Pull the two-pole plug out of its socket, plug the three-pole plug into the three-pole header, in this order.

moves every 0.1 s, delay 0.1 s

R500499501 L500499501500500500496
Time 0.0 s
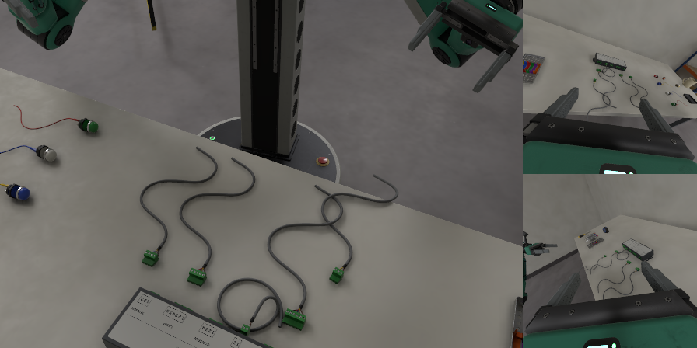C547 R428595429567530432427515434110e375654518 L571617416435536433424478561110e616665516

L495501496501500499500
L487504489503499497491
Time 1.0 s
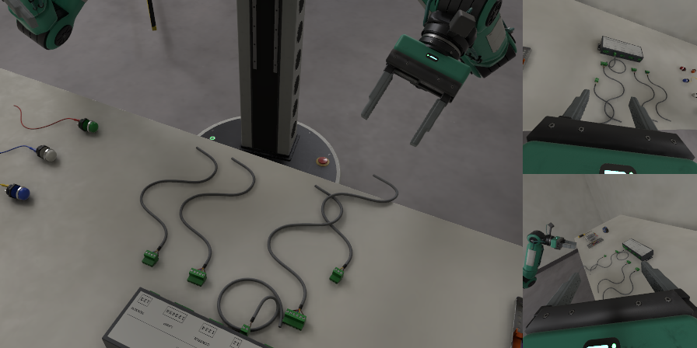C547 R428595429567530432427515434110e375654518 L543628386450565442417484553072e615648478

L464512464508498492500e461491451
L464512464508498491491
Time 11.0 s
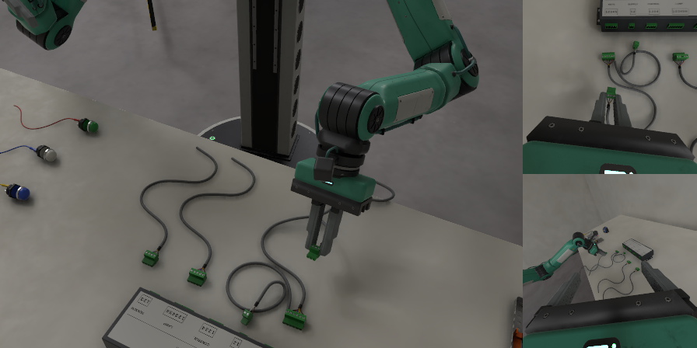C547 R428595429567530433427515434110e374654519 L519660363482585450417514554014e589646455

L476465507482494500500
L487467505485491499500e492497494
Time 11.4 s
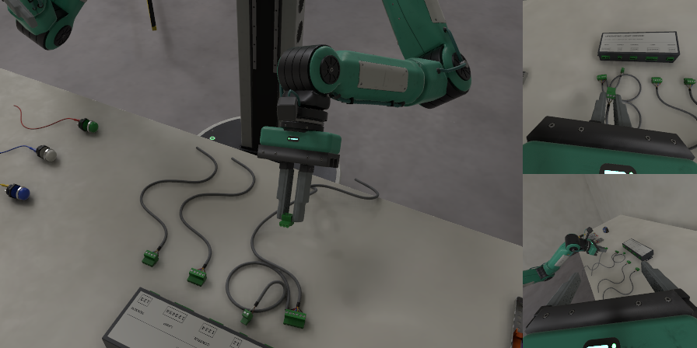C547 R427595429567530433427515434110e374654518 L510646366490569429412527539014e585646454

L520480496494483499500e517463483
L526482495495482499500e517459483
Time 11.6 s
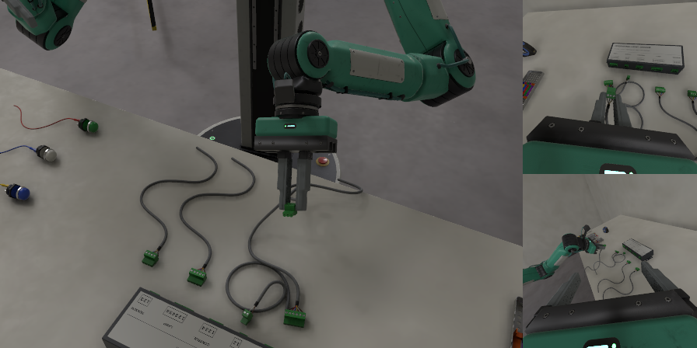C547 R427595429567530433427515434110e374654518 L513639365501563422408531523014e589637449

L529484494496482499500e513463486
L528484494497482499500e508467488
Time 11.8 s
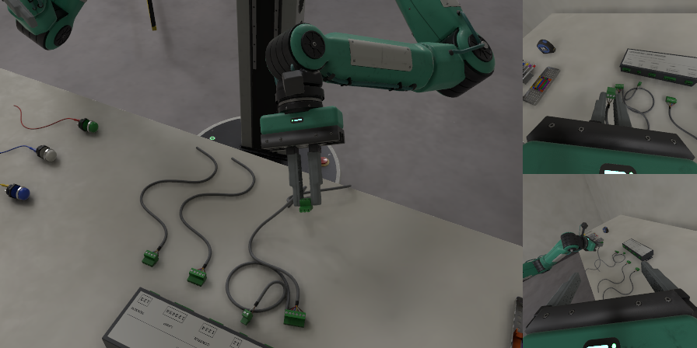C547 R428595429567530432427515434110e374654519 L519635363512560421406532509014e593628446

L526484495497482498500e503472489
L523482496496482497500e498472488
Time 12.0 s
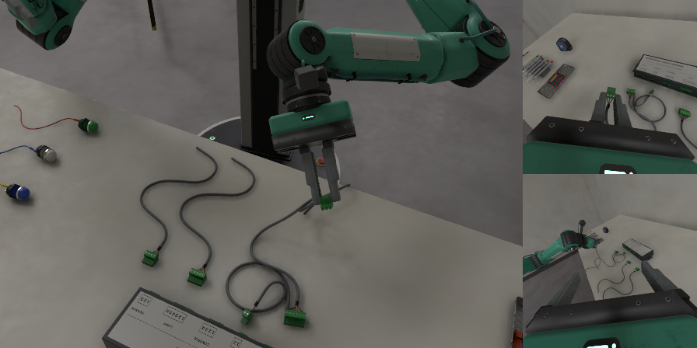C547 R428595429567530432427515434110e374654519 L525632362523558422406533496014e594622444

L519480497496482497500e493473487
L514479497496483495500e486472485
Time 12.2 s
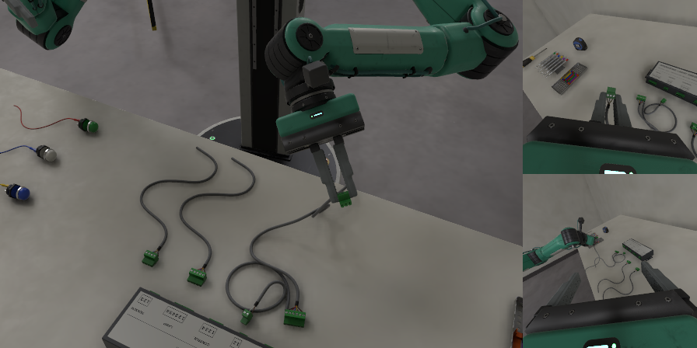C547 R428595429567530432427515434110e374654519 L529628361535554424408534482014e593616441

L509478497497483494500e480473484
L504476497497484493500e475473484
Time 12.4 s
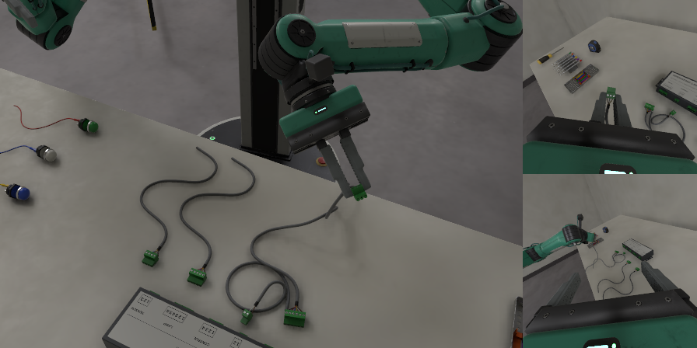C547 R428595429567530432427515434110e374654519 L532625360544552427411536472014e591613440

L500476498496485492500e472475485
L497478499497487493500e473475487
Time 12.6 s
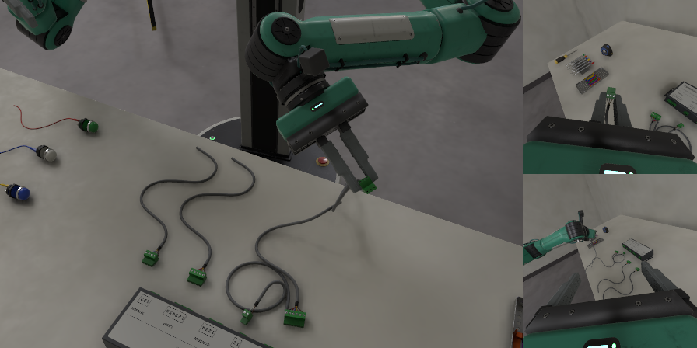C547 R428595429567530432427515434110e374654519 L533620359556548432417540460014e587607436

L495482500498489494500e476458488
Re500500499 L496484500498490494500e477441490
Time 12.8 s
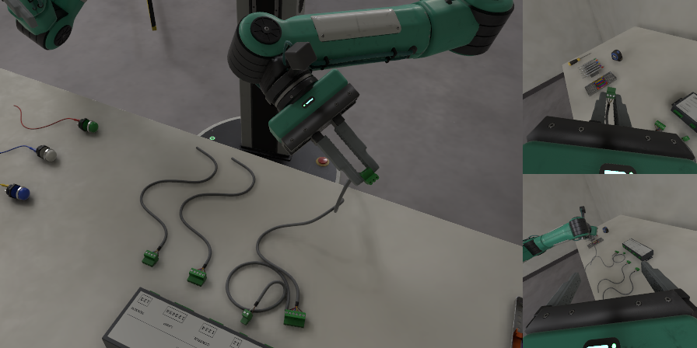C547 R427595429567530432427515434110e374654519 L532615359567542438426544449014e579595432

L497480500498488494500e469431494
L496476500497486493500e456434497
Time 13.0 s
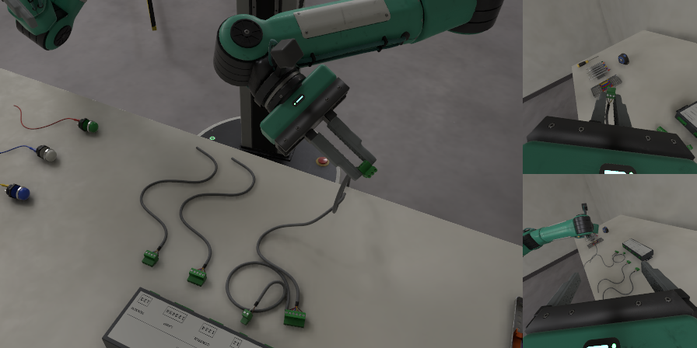C547 R428595429567530432427515434110e374654519 L531611358573537443432547443014e573580431

L496474500497485492500e449444501
L496475500497485491500e445457504
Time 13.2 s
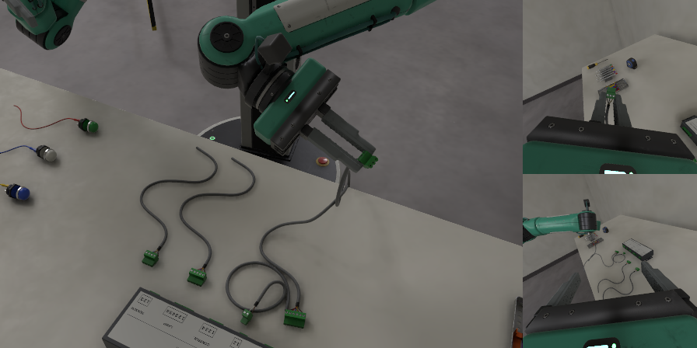C547 R427595429567530432427515434110e374654519 L530605358582530451442548434014e562567431

L496477500497486492500e449470506
L496480500498489494500e457482506
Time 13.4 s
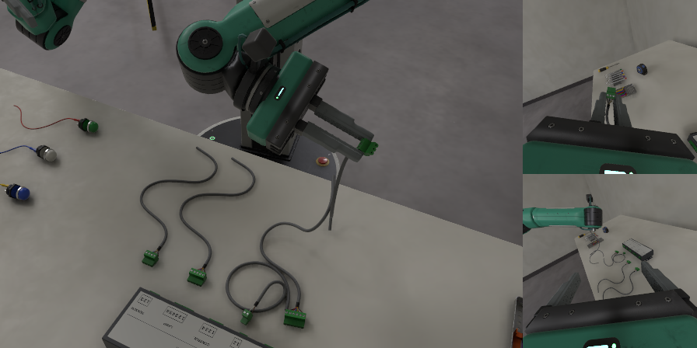C547 R427595429567530432427515434110e374654519 L529600358589523460454550427014e551559433

L497486500499492496500e468492505
L499490501499495497500e477497503
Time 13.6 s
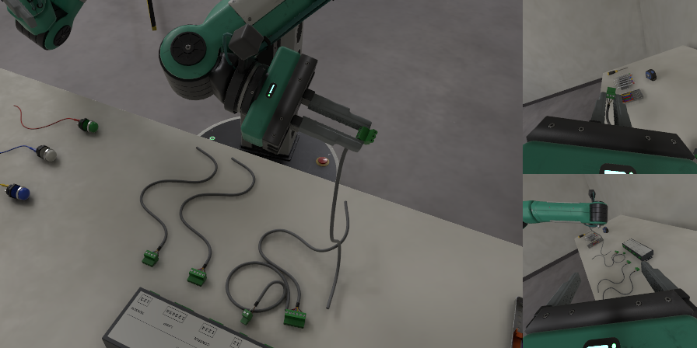C547 R427595429567530432427515434110e374654519 L528596357592519467462551423014e545557434

L500495501e487500501
L500498501499499500500
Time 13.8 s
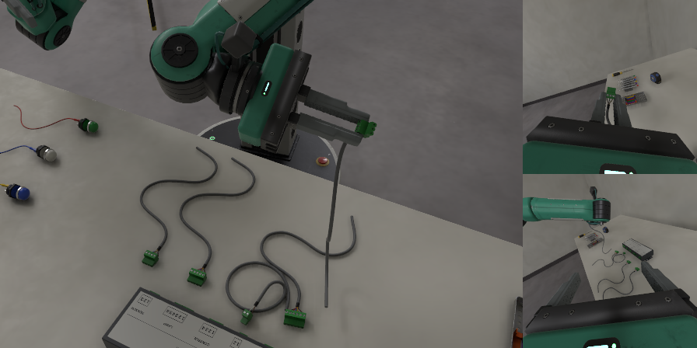C547 R427595429567530432427515434110e374654518 L528594357594517470465551421014e542556434

hold
L501500501500500500500
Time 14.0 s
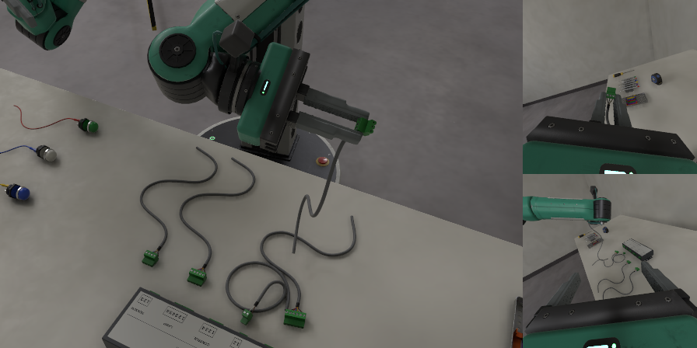C547 R427595429567530432427515434110e374654519 L528594357594517470465551421014e542556434

hold
hold
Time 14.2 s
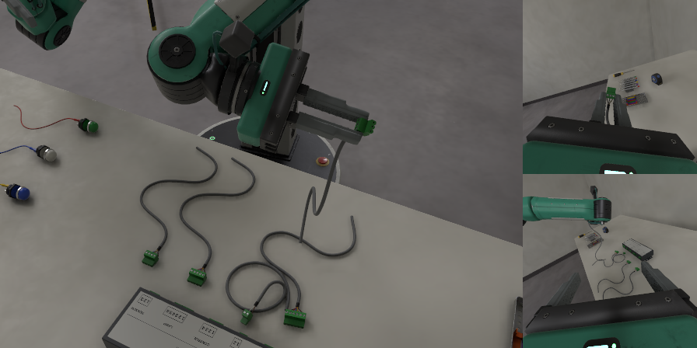C547 R427595429567530432427515434110e374654519 L527594357594517470466551421014e542556434

hold
hold
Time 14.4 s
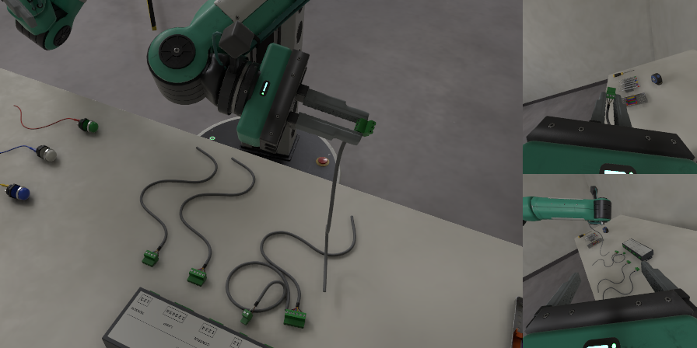C547 R427595429567530432427515434110e374654519 L527595357594517470465551421014e542556434

hold
hold
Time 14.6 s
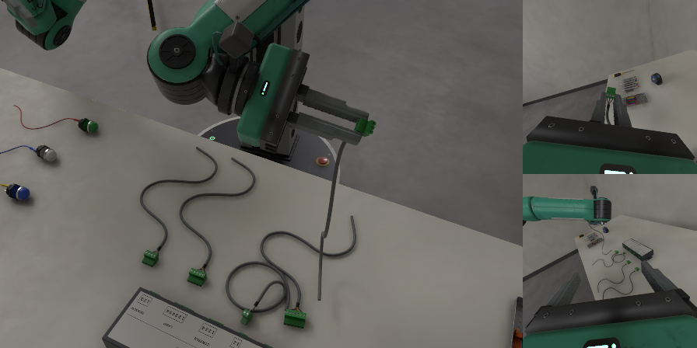C547 R427595429567530432427515434110e374654519 L527595357594517470465551421014e542556434

hold
hold
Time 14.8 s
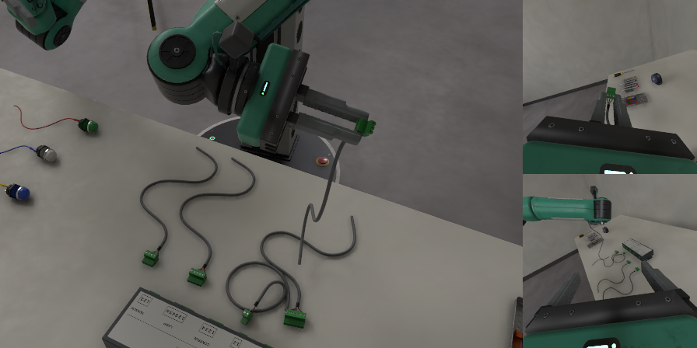C547 R427595429567530432427515434110e374654519 L527595357594517470465551421014e542556434

hold
hold
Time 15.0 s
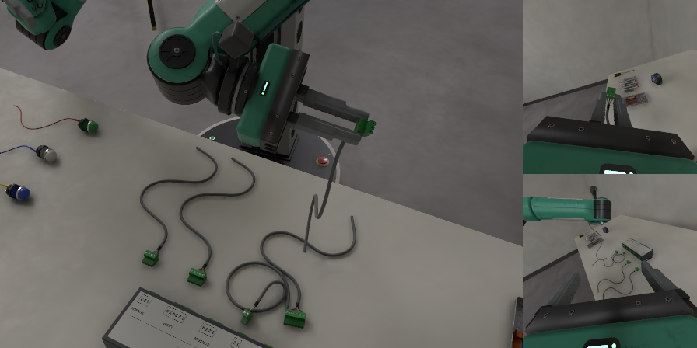C547 R427595429567530432427515434110e374654519 L527595357594517470465551421014e542556434

hold
hold
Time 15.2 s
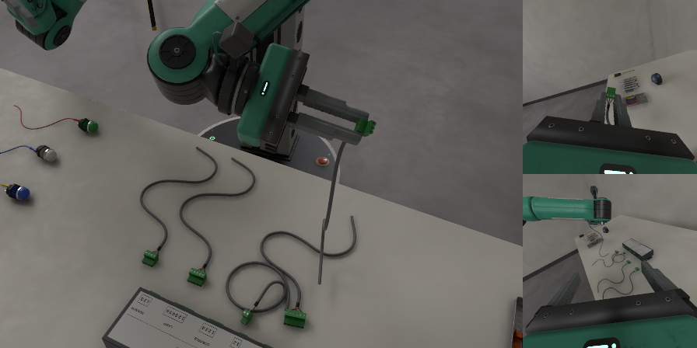C547 R427595429567530432427515434110e374654519 L527595357594517470465551421014e542556434

hold
hold
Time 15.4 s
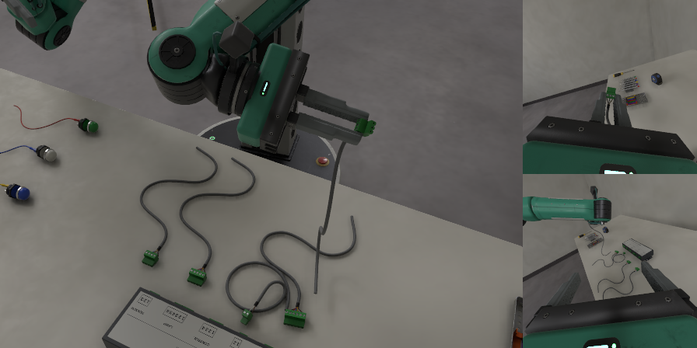C547 R427595429567530432427515434110e374654519 L527595357594517470465551421014e542556434

hold
hold
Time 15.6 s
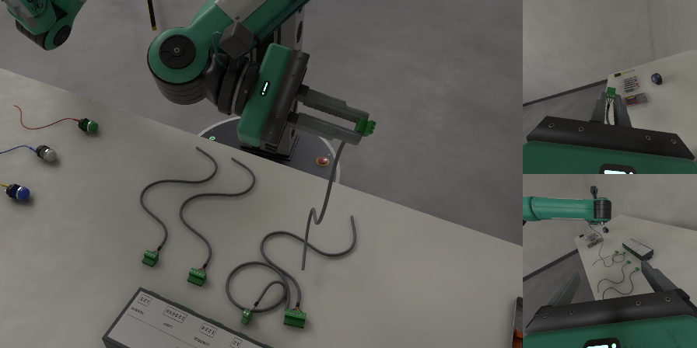C547 R427595429567530432427515434110e374654519 L528595357594517470465551421014e542556434

hold
hold
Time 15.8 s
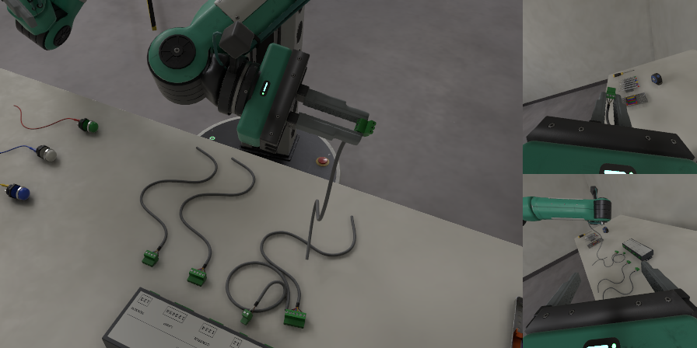C547 R427595429567530432427515434110e374654519 L528595357594517470465551421014e542556434

hold
hold
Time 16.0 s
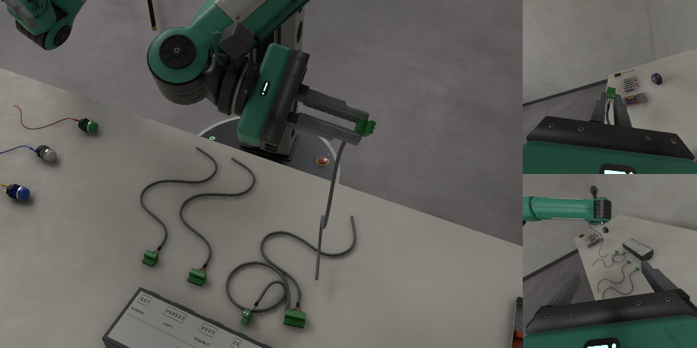C547 R427595429567530432427515434110e374654519 L528595357594517470465551421014e542556434

hold
hold
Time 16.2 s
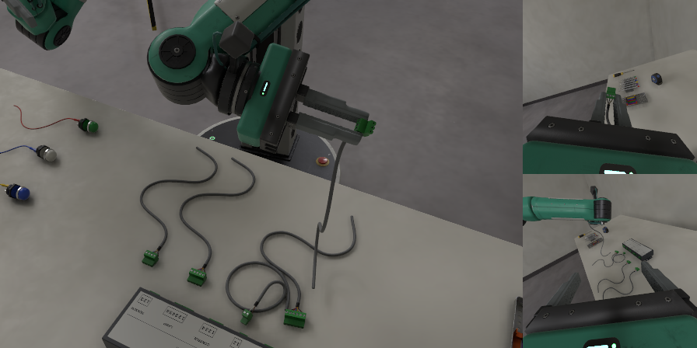C547 R427595429567530432427515434110e374654519 L528595357594517470465551421014e542556434

hold
hold
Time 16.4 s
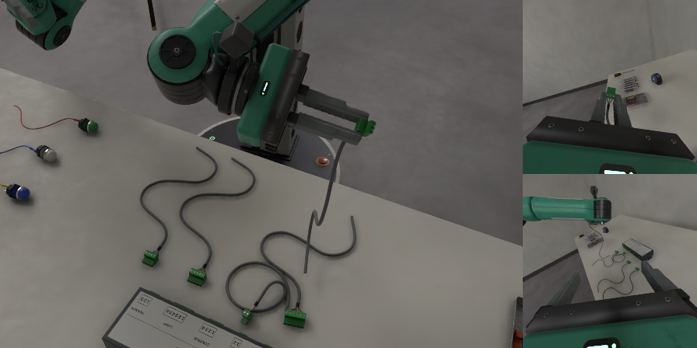C547 R427595429567530432427515434110e374654519 L527595357594517470465551421014e542556434

hold
hold
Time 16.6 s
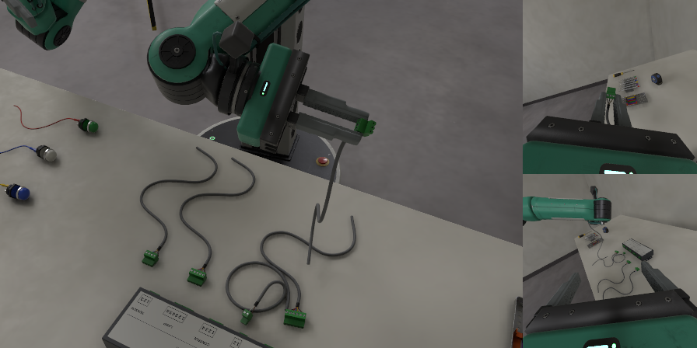C547 R427595429567530432427515434110e374654519 L527595357594517470465551421014e542556434

hold
hold
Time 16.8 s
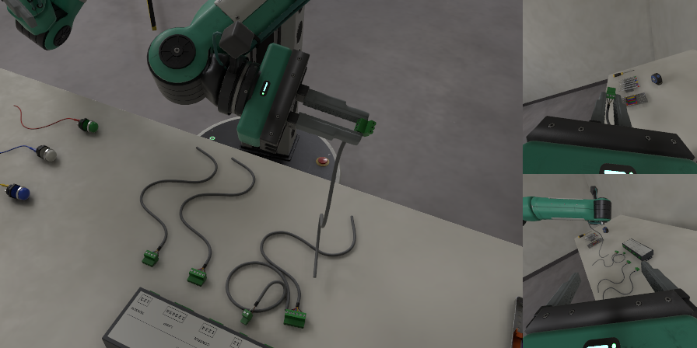C547 R427595429567530432427515434110e374654519 L527595357594517470465551421014e542556434

hold
hold
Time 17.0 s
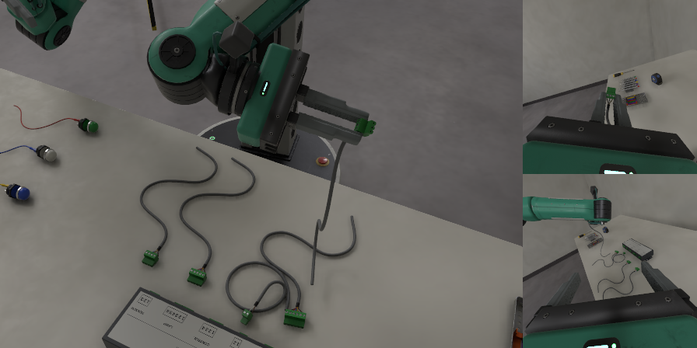C547 R427595429567530432427515434110e374654519 L527595357594517470465551421014e542556434

hold
hold
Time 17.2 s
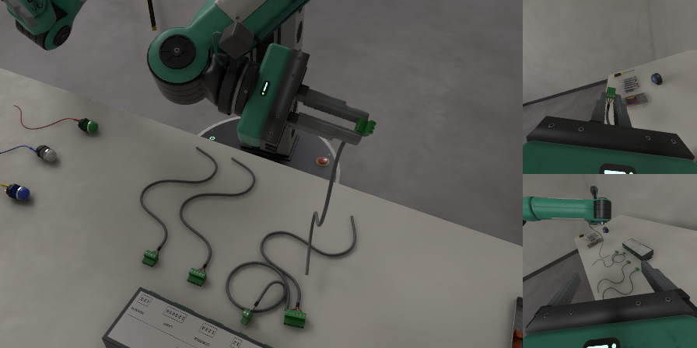C547 R427595429567530432427515434110e374654519 L527595357594517470465551421014e542556434

hold
hold
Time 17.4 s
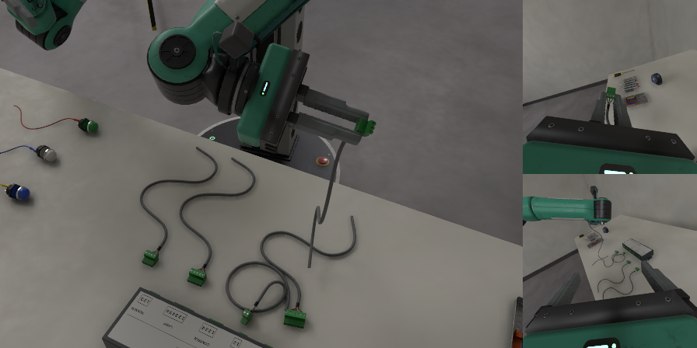C547 R427595429567530432427515434110e374654519 L527595357594517470465551421014e542556434

hold
hold
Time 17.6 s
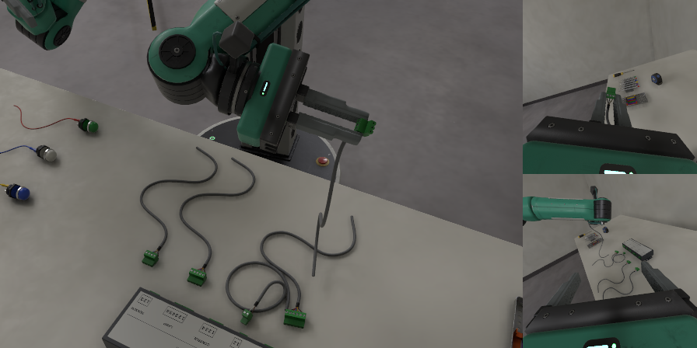C547 R427595429567530432427515434110e374654519 L527595357594517470465551421014e542556434

hold
hold
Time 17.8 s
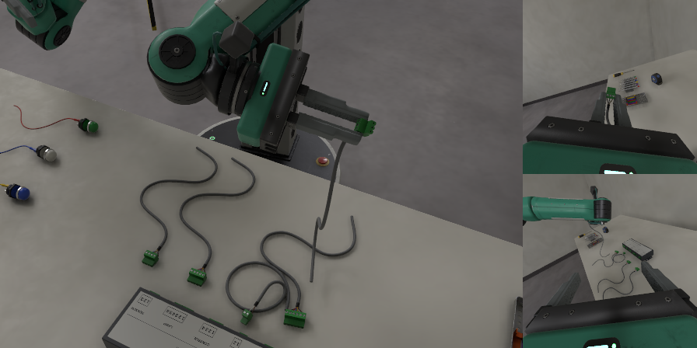C547 R427595429567530432427515434110e374654519 L527595357594517470465551421014e542556434

hold
hold
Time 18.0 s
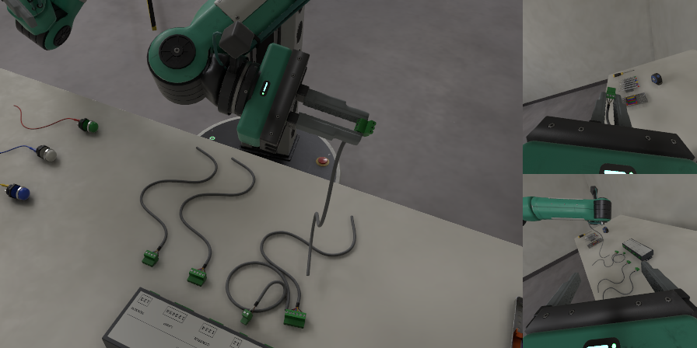C547 R427595429567530432427515434110e374654519 L527595357594517470465551421014e542556434

hold
hold
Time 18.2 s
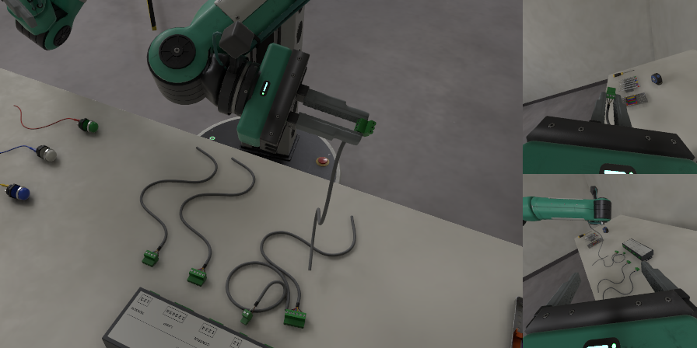C547 R427595429567530432427515434110e374654519 L527595357594517470465551421014e542556434

hold
hold
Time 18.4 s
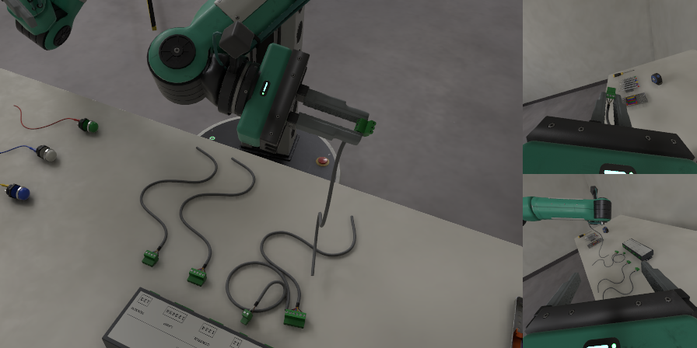C547 R427595429567530432427515434110e374654519 L527595357594517470465551421014e542556434

hold
hold
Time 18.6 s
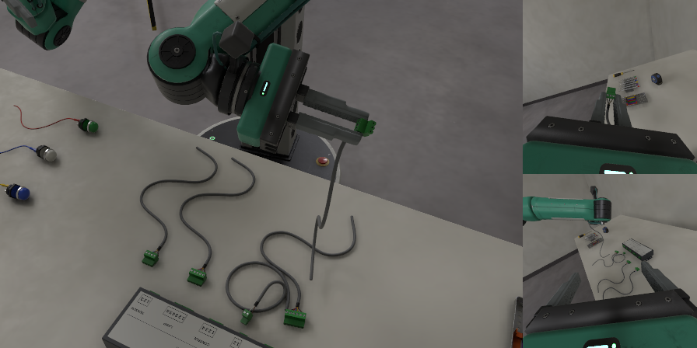C547 R427595429567530432427515434110e374654519 L527595357594517470465551421014e542556434

hold
hold
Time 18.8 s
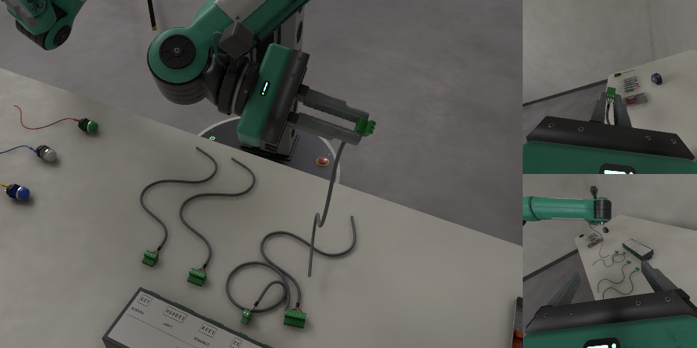C547 R427595429567530432427515434110e374654519 L527595357594517470465551421014e542556434

hold
L501499502
L497500503501503502500
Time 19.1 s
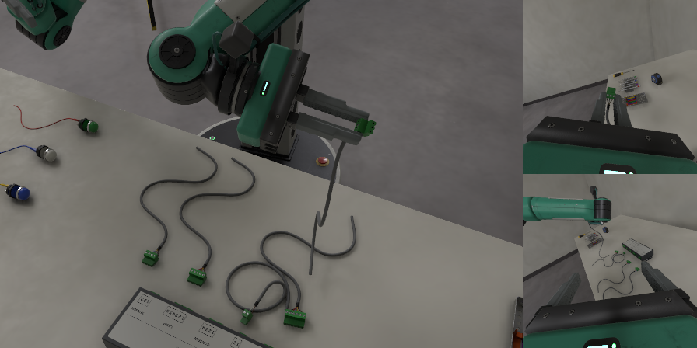C547 R427595429567530432427515434110e374654519 L527595357594517470465551421014e542556434

L492500504503506504500
L487500505505509506500
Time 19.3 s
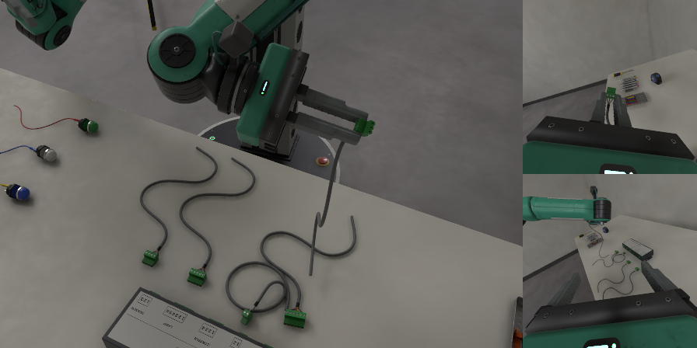C547 R427595429567530433427515434110e374654519 L526595358592519467462551423014e543554435

L482502506506512508500
L480502506506513509500
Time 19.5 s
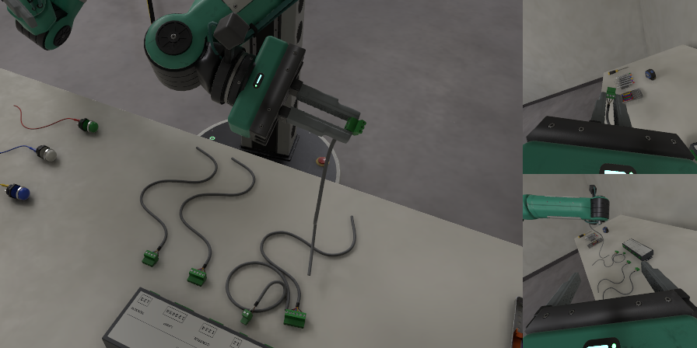C547 R427595429567530433427515434110e374654519 L523595359589525461454552428014e545552435

L480502506507513510500
L479503507507513510500
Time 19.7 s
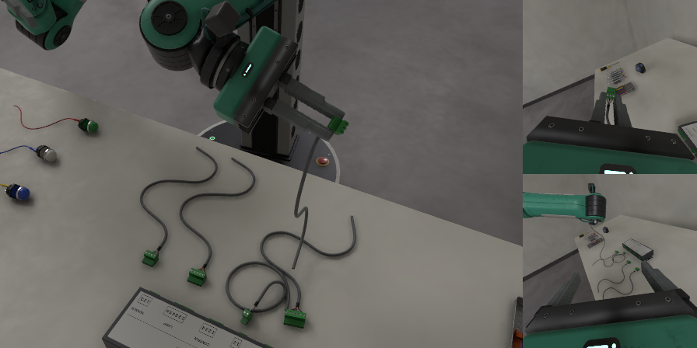C547 R427595429567530432427515434110e374654519 L519596359584531455446552434014e547551436

L478502507507514509500
L478502507507514509500
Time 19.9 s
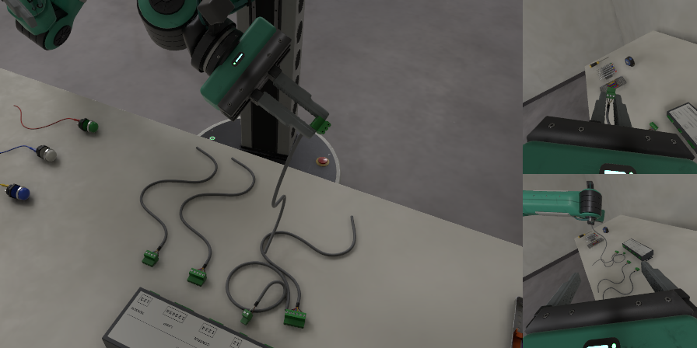C547 R427595429567530433427515434110e374654519 L514596361577540449436551443014e549549436

L478502508507514510500
L479502508507514510500
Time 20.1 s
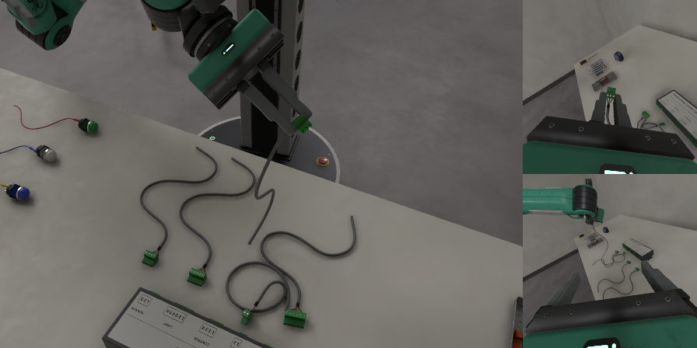C547 R427595429567530433427515434110e374654519 L509597362568547444427550453014e552548437

L478502508507513509500
L478502508507513509500
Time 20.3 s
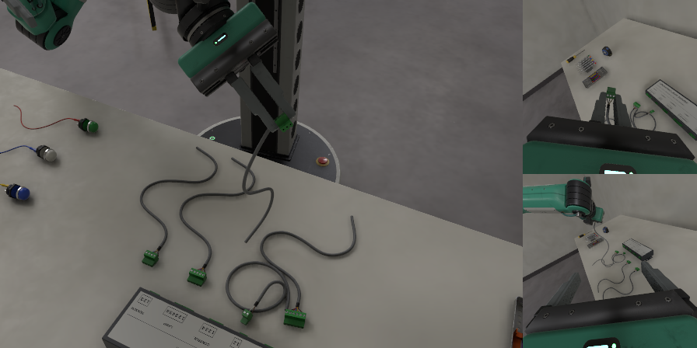C547 R427595429567530433427515434110e374654519 L503598364555557439417545467014e556547437

L477503508507514509500
L478504508507514510500e509501500
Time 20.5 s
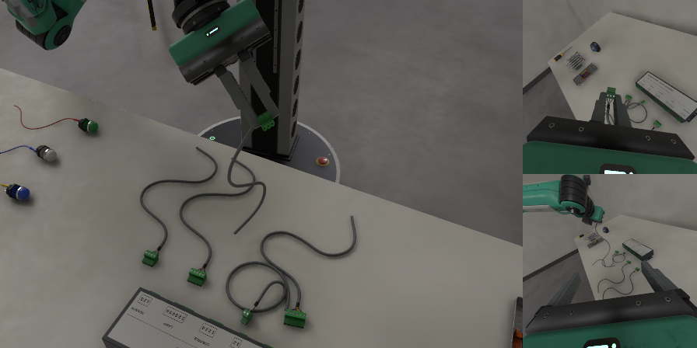C547 R427595429567530433427515434110e374654519 L498599366545563437412541478014e559547437

L478506507507513510500
L477507507507514509500
